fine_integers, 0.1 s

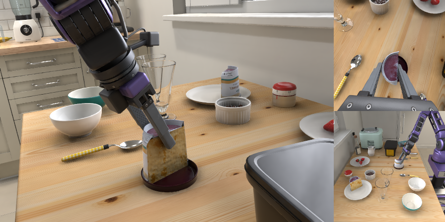R 391 19 71, 43 12 -90, 27 -96 0, 42. Camera 224 -433 293, 36 87 -34, 91 -40 -7
39094,1898,7055,-29724,-4070,-6964,4177

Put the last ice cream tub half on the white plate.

39091,1898,8154,-29737,-4075,-6963,3577
